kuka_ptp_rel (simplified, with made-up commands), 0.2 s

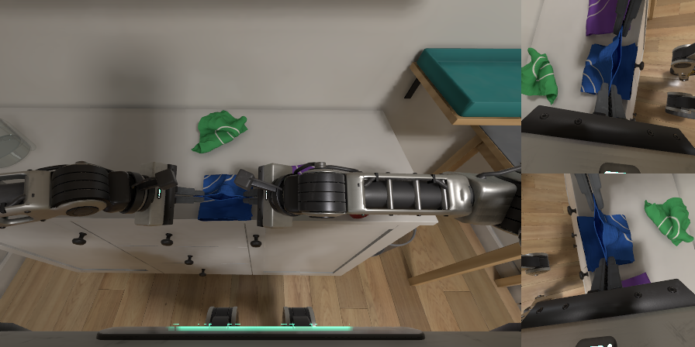R joints 52 34 -87 127 27 -62 1, 346 25 868, 39 52 -76, 89 -2 45, 2. L joints 60 71 -95 133 45 -34 -23, 350 141 868, 38 -54 -75, -89 1 -46, 3. Torso joints 422. Base. Head 0 54. Camera 113 0 1285, 58 0 -81, 0 -100 0

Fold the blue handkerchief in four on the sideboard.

R: PTP_REL {A1 -0.09, A2 -0.02, A3 -0.06, A4 0.03, A5 -0.17, A6 -0.02, A7 0.06}
R: GRIP(0.0)
L: PTP_REL {A1 -0.09, A2 0.11, A3 -0.06, A4 0.06, A5 -0.18, A6 0.10, A7 0.05}
L: GRIP(0.0)
